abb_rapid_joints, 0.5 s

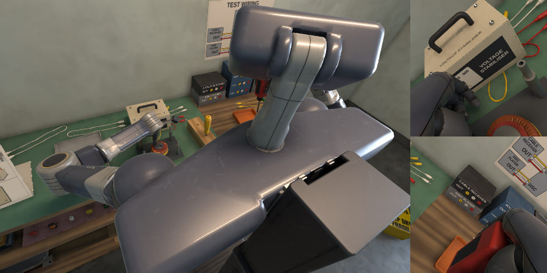R joints 84 80 -47 112 81 -99 19, 396 -374 321, 0 0 -100, 100 0 0, 36, tips 17 13 124, 20 64 127, 4 63 126, -13 55 122, -28 56 109. L joints 35 72 -98 97 36 -68 70, 529 89 68, 0 0 -100, -100 6 0, 30, tips 13 -16 124, 15 -78 126, 7 -43 75, -10 -40 66, -21 -39 60. Torso joints 530. Base. Camera -118 230 789, 57 -38 -73, -48 -87 8
T_ROB_R: MoveAbsJ [84.5,79.9,-46.8,112.1,81.4,-99.4,18.9], vmax, fine, tool0;
T_ROB_R: g_MoveTo 35.7;
T_ROB_R: Set_thumb [16.7,13.2,124.1];
T_ROB_R: Set_index [19.8,64.3,126.6];
T_ROB_R: Set_middle [3.5,63.5,126.5];
T_ROB_R: Set_ring [-12.9,54.8,121.9];
T_ROB_R: Set_little [-27.7,56.4,109.3];
T_ROB_L: MoveAbsJ [34.8,71.8,-98.3,97.0,36.3,-68.4,69.8], vmax, fine, tool0;
T_ROB_L: g_MoveTo 29.6;
T_ROB_L: Set_thumb [12.8,-16.1,124.2];
T_ROB_L: Set_index [15.0,-78.3,125.8];
T_ROB_L: Set_middle [6.6,-43.2,74.5];
T_ROB_L: Set_ring [-9.9,-40.3,65.9];
T_ROB_L: Set_little [-21.0,-39.1,59.6];
Set_torso [529.8];
Set_base [0.0,0.0,0.0];

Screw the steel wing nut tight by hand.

T_ROB_R: g_MoveTo 20.8;
T_ROB_R: Set_thumb [17.8,49.2,115.1];
T_ROB_R: Set_index [19.7,42.1,118.5];
T_ROB_R: Set_middle [4.1,52.0,122.4];
T_ROB_R: Set_ring [-12.9,55.0,122.1];
T_ROB_L: MoveAbsJ [31.1,71.7,-94.9,99.7,34.4,-82.6,82.9], vmax, fine, tool0;
T_ROB_L: g_MoveTo 0.0;
T_ROB_L: Set_thumb [16.5,-39.5,119.7];
T_ROB_L: Set_index [17.6,-50.3,119.9];
T_ROB_L: Set_middle [6.6,-43.1,72.0];
T_ROB_L: Set_ring [-9.9,-40.3,63.9];
T_ROB_L: Set_little [-21.0,-39.1,57.6];
Set_torso [530.6];
